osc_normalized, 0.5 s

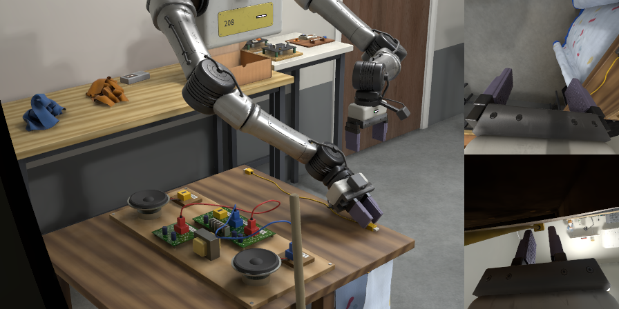R 709 -183 29, 85 -3 -53, 3 100 0, 25. L 517 28 106, 0 0 -100, 0 -100 0, 94. Base. Camera 1651 -1389 807, -71 60 -38, 65 76 -2

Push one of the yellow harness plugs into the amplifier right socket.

[0.002, 0.003, -0.039, 0.000, 0.000, 0.000, 1.00, 0.000, 0.000, 0.000, 0.000, 0.000, 0.000, -1.00, 0.000, 0.000, 0.000]
